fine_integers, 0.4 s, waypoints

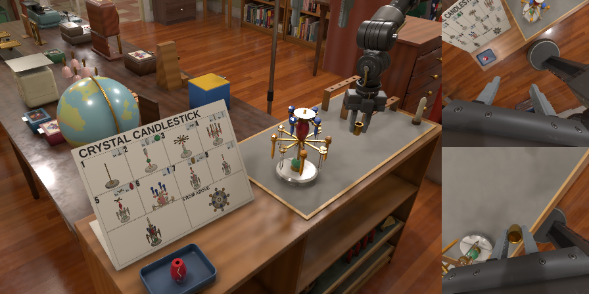R 448 -168 131, 0 0 -100, -84 -55 -1, 27. L 399 302 570, 0 0 -100, -82 -58 0, 62. Camera 132 850 728, 54 -63 -56, -76 -65 -1
44807,-16755,13107,-27594,14898,-37,2689,39938,30216,56968,27852,-14457,-11,6240

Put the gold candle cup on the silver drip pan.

48320,-10340,27310,-29083,11787,-28,2208,39957,30272,56956,27861,-14453,-16,6240
